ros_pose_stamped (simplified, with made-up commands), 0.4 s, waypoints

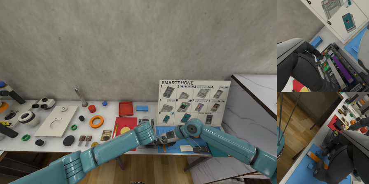R 351 -138 9, 1 0 -100, -1 100 0, 6, tips 18 32 106, 18 62 108, 6 43 74. L 414 -35 62, 1 1 -100, -100 5 -1, 48, tips 15 -4 125, 15 -90 126, 6 -44 74. Base. Camera 130 2 646, 72 2 -70, 3 -100 0
right_pose: {position: {x: 0.3510, y: -0.1382, z: 0.0095}, orientation: {x: -0.004, y: 1.000, z: -0.002, w: 0.003}}
right_gripper: {position: 0.0060}
right_thumb: {thumb_x: 0.0178, thumb_y: 0.0318, thumb_z: 0.1064}
right_index: {index_x: 0.0181, index_y: 0.0623, index_z: 0.1081}
right_middle: {middle_x: 0.0060, middle_y: 0.0433, middle_z: 0.0741}
left_pose: {position: {x: 0.4143, y: -0.0350, z: 0.0624}, orientation: {x: -0.691, y: 0.723, z: -0.001, w: 0.007}}
left_gripper: {position: 0.0483}
left_thumb: {thumb_x: 0.0153, thumb_y: -0.0036, thumb_z: 0.1246}
left_index: {index_x: 0.0151, index_y: -0.0902, index_z: 0.1257}
left_middle: {middle_x: 0.0062, middle_y: -0.0436, middle_z: 0.0738}
base: {forward: 0.0000, left: 0.0000, turn_left: 0.000}

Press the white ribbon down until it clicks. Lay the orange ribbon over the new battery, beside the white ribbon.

right_pose: {position: {x: 0.3512, y: -0.1381, z: 0.0097}, orientation: {x: -0.004, y: 1.000, z: -0.002, w: 0.003}}
right_gripper: {position: 0.0059}
right_thumb: {thumb_x: 0.0178, thumb_y: 0.0320, thumb_z: 0.1067}
right_index: {index_x: 0.0181, index_y: 0.0621, index_z: 0.1081}
right_middle: {middle_x: 0.0067, middle_y: 0.0438, middle_z: 0.0729}
left_pose: {position: {x: 0.4141, y: -0.0420, z: 0.0502}, orientation: {x: -0.691, y: 0.723, z: -0.003, w: 0.006}}
left_thumb: {thumb_x: 0.0152, thumb_y: -0.0033, thumb_z: 0.1246}
left_index: {index_x: 0.0153, index_y: -0.0903, index_z: 0.1259}
left_middle: {middle_x: 0.0062, middle_y: -0.0434, middle_z: 0.0740}
base: {forward: 0.0004, left: 0.0000, turn_left: 0.000}
